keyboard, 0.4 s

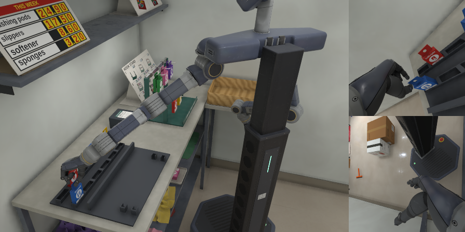R 538 965 1427, 87 43 25, -20 76 -62, 96, tips 15 -12 123, 21 106 124, 4 106 125, -13 107 122, -28 104 102. L -395 818 854, -19 96 -22, 97 14 -22, 7, tips 15 -32 124, 16 -62 125, 7 -44 74, -10 -40 66, -21 -39 60. Base. Camera 944, 1 51 86, 100 -1 0

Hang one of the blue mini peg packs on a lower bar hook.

L> f5 w1 x3 thumb 0 -3 0 index 0 4 0
